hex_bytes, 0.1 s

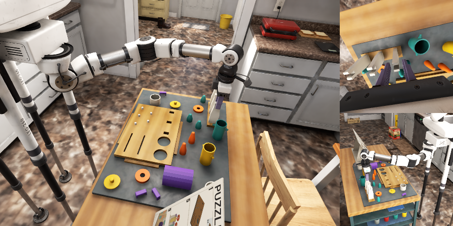R 246 535 695, -1 100 0, -16 0 -99, 32. Base. Camera 672, 4 66 75, 100 -7 0

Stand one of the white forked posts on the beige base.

802802858800800800B51800800800
